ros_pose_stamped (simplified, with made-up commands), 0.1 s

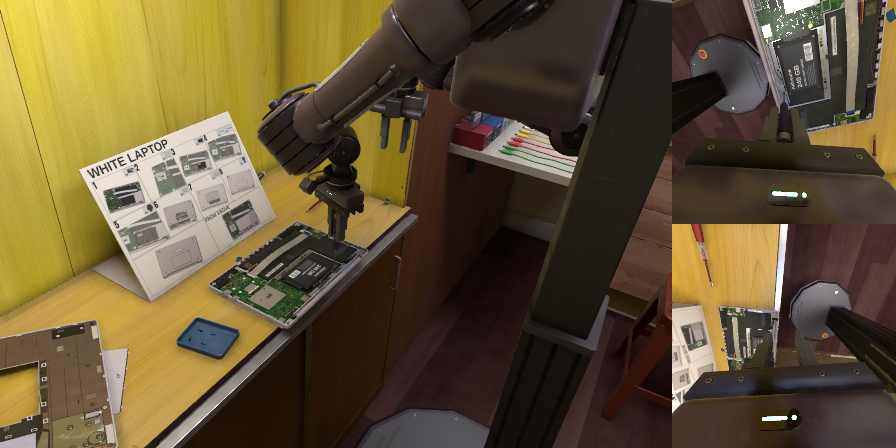R 322 -172 1047, 1 -1 -100, -99 -16 0, 32. L 367 -23 878, 0 0 -100, 93 -36 0, 15. Base. Camera -99 800 1501, 42 -73 -54, -85 -52 5
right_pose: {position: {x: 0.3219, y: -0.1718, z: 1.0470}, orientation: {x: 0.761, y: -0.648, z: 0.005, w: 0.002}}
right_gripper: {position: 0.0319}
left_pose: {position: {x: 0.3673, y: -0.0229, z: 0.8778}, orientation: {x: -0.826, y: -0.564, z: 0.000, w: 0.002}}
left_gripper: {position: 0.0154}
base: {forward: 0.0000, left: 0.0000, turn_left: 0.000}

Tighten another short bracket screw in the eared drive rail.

right_pose: {position: {x: 0.3222, y: -0.1717, z: 1.0470}, orientation: {x: 0.761, y: -0.648, z: 0.005, w: 0.002}}
left_pose: {position: {x: 0.3660, y: -0.0228, z: 0.8752}, orientation: {x: -0.932, y: -0.364, z: 0.001, w: -0.002}}
left_gripper: {position: 0.0000}
base: {forward: -0.0001, left: 0.0000, turn_left: 0.000}
